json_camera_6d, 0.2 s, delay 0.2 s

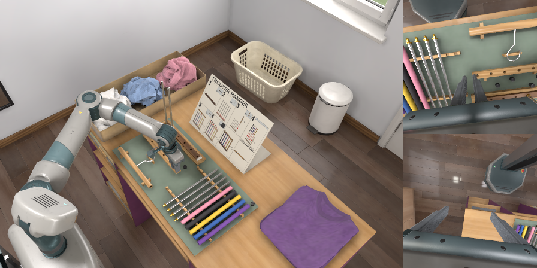R 119 590 976, 0 63 78, -62 -61 49, 128. L -116 153 1613, 9 57 82, -62 -61 49, 17. Base. Camera 1442, 0 -63 -78
{"right": {"position": [0.119, 0.590, 0.976], "rotation": [-0.786, 0.480, -0.390, -0.618, -0.612, 0.492], "gripper": 0.128}, "left": {"position": [-0.116, 0.153, 1.613], "rotation": [-0.777, 0.552, -0.303, -0.624, -0.608, 0.492], "gripper": 0.017}, "base": [0.000, 0.000, 0.000]}

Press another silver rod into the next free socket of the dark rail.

{"right": {"position": [0.119, 0.590, 0.975], "rotation": [-0.786, 0.480, -0.390, -0.618, -0.612, 0.492], "gripper": 0.128}, "left": {"position": [-0.094, 0.219, 1.573], "rotation": [-0.761, 0.315, -0.567, -0.620, -0.611, 0.493], "gripper": 0.017}, "base": [0.000, 0.000, 0.000]}
